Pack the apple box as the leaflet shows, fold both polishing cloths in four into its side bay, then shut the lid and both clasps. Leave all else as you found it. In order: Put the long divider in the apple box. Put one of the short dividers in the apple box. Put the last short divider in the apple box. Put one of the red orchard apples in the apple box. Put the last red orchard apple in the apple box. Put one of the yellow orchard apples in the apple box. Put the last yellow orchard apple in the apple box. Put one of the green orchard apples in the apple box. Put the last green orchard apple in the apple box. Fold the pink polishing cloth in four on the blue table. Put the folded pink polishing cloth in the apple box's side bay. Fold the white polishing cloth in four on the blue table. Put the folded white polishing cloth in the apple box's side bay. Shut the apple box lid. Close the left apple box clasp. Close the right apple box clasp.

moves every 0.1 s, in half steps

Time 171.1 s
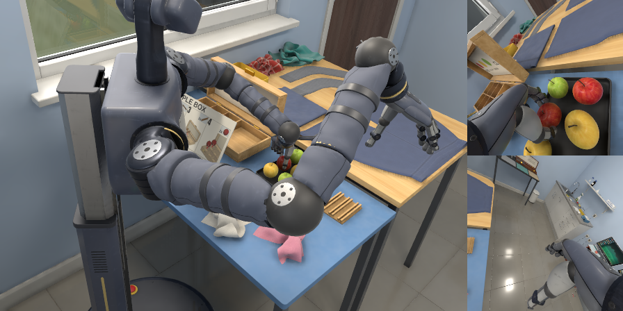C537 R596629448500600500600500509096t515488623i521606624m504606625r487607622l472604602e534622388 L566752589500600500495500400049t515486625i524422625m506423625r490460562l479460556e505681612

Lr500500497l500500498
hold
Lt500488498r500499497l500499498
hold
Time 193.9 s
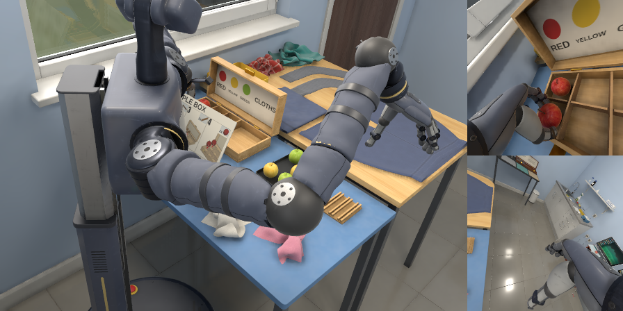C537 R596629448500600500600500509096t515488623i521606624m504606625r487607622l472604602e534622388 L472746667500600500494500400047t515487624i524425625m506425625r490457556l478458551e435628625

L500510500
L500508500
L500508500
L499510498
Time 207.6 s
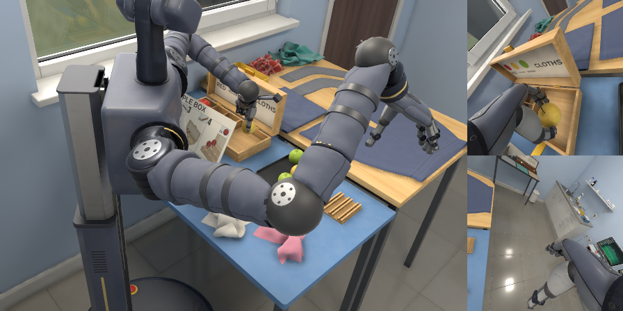C537 R596629448500600500600500509096t515488623i521606624m504606625r487607622l472604602e534622388 L532730614500600500494500400048t515485624i524422625m506422625r490457556l478458551e467656631

L436498560500506500500
L436498560
L437498562500504500500
L439498561500506500500e439434487
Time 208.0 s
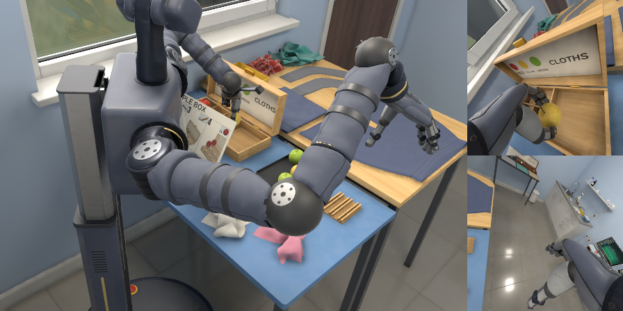C537 R596629448500600500600500509096t515488623i521606624m504606625r487607622l472604602e534622388 L516730629500600499489499401048t515485624i524422625m506422625r490457556l478458551e453640631

L436498560502506499500
L436498560502506499500
L440498561500506500500
L447498561500504500500
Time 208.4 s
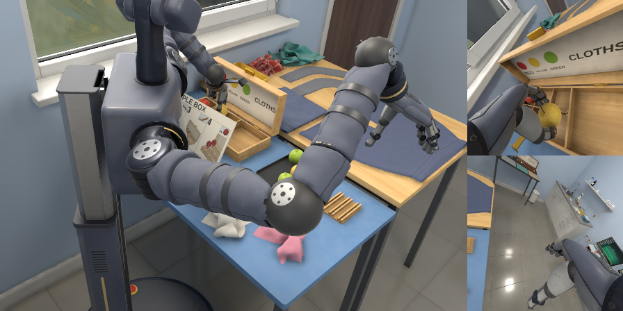C537 R596629448500600500600500509096t515488623i521606624m504606625r487607622l472604602e534622388 L503730642500600500485500401048t515485624i524422625m506422625r490457556l478458551e442628627

L461504558500504500500
L477510557
L492512558
L501514557
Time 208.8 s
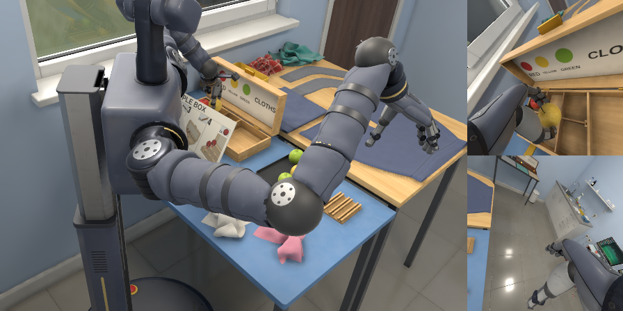C537 R596629448500600500600500509096t515488623i521606624m504606625r487607622l472604602e534622388 L499732654500600499483499401048t515485624i524422625m506422625r490457556l478458551e440624626

L504514554
L503514552
L501516546
L500520538
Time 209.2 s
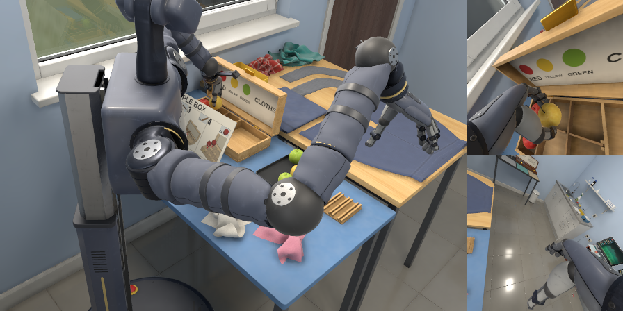C537 R596629448500600500600500509096t515488623i521606624m504606625r487607622l472604602e534622388 L499736665500600499483499401048t515485624i524422625m506422625r490457556l478458551e443627627

L502526525
L500532513
L500534506
L499534504
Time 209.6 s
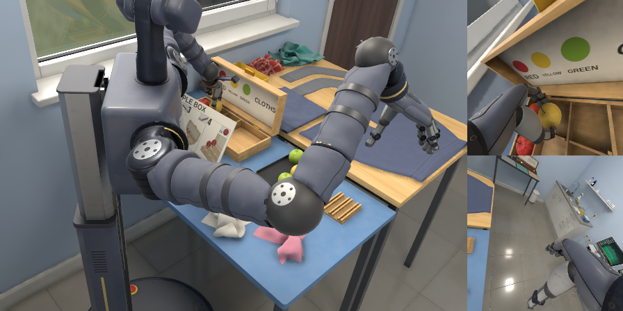C537 R596629448500600500600500509096t515488623i521606624m504606625r487607622l472604602e534622388 L500743668500600499483499401048t515485624i524422625m506422625r490457556l478458551e446632629

L501528502
hold
hold
hold
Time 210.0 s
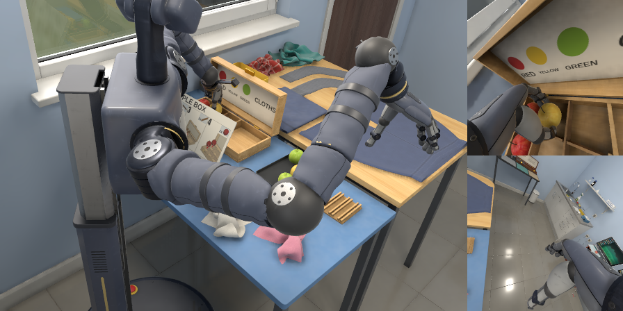C537 R596629448500600500600500509096t515488623i521606624m504606625r487607622l472604602e534622388 L500746668500600500483500401048t515485624i524422625m506422625r490457556l478458551e447634630

hold
hold
L500500500
L500504500
L500506500
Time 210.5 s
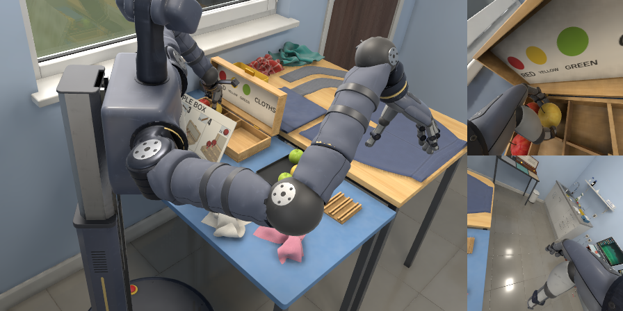C537 R596629448500600500600500509096t515488623i521606624m504606625r487607622l472604602e534622388 L500746668500600500483500401048t515485624i524422625m506422625r490457556l478458551e448634630

L500508500
L500510500
L499510498
L499510498
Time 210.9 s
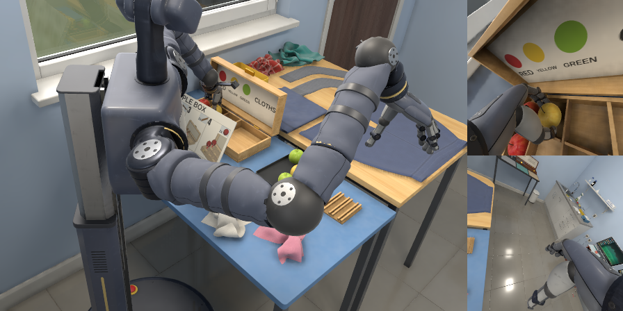C537 R596629448500600500600500509096t515488623i521606624m504606625r487607622l472604602e534622388 L500748668500600500483500401048t515485624i524422625m506422625r490457556l478458551e448636630

L500508500
L500508500
L498508501
L498508501
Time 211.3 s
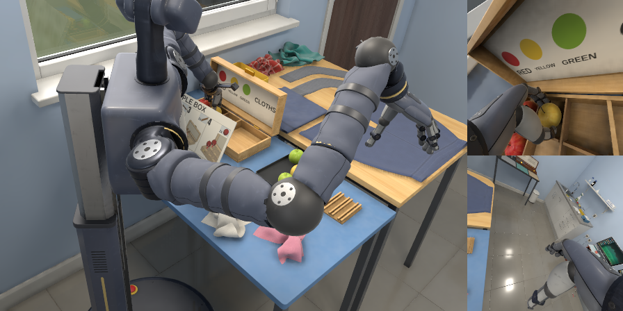C537 R596629448500600500600500509096t515488623i521606624m504606625r487607622l472604602e534622388 L500750668500600500483500401048t515485624i524422625m506422625r490457556l478458551e449637631

L500506500
L500500500
hold
L500500500
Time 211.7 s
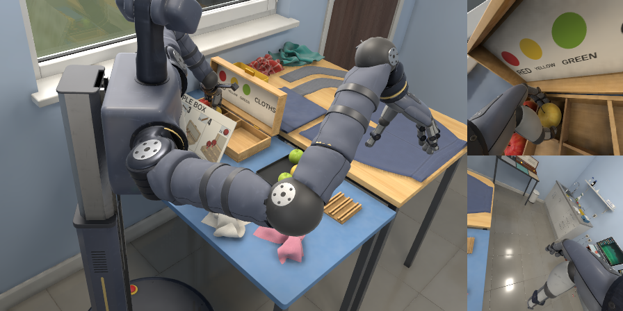C537 R596629448500600500600500509096t515488623i521606624m504606625r487607622l472604602e534622388 L500750668500600500483500401048t515485624i524422625m506422625r490457556l478458551e450637631

hold
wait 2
Li499506499m500505499
Lt501494500i499503500m500502500
L499500498t500501500i500499500m500499500
